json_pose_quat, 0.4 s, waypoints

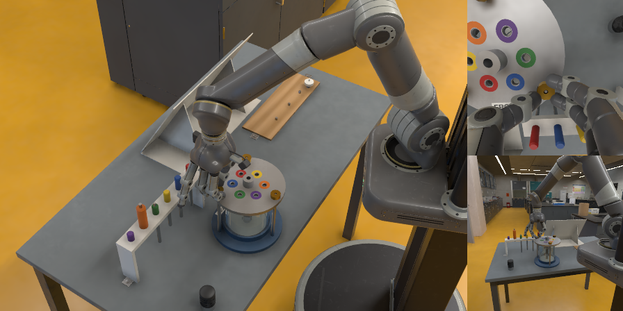R 541 169 204, 1 -1 -100, 47 88 0, 12, tips 0 -18 174, 30 9 177, 0 18 178, -30 95 176. Base. Camera 291 1197 1431, 13 -67 -73, -98 -19 0
{"arm": {"position": [0.541, 0.169, 0.204], "rotation": [0.005, 0.242, 0.970, -0.004], "gripper": 0.012, "thumb": [0.000, -0.018, 0.174], "index": [0.030, 0.009, 0.177], "middle": [0.000, 0.018, 0.178], "ring": [-0.030, 0.095, 0.176]}, "base": [0.000, 0.000, 0.000]}

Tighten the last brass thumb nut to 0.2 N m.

{"arm": {"position": [0.540, 0.171, 0.203], "rotation": [0.003, 0.247, 0.969, -0.002], "gripper": 0.021, "thumb": [0.000, -0.023, 0.175], "index": [0.030, 0.015, 0.177], "middle": [0.000, 0.023, 0.178]}, "base": [0.000, 0.000, -0.001]}
